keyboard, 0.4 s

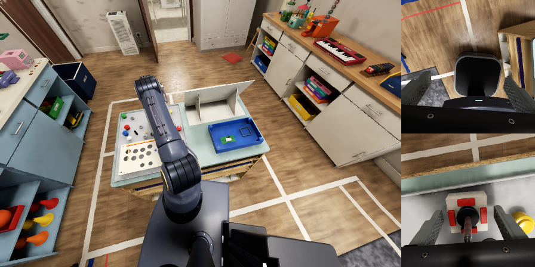R -311 716 687, 0 100 0, 99 0 16, 76. L -465 379 -148, 0 100 0, 12 0 99, 110. Base. Head -83 57. Camera 755, 0 83 55, 100 0 0

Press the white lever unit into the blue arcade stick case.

R> f4 x39
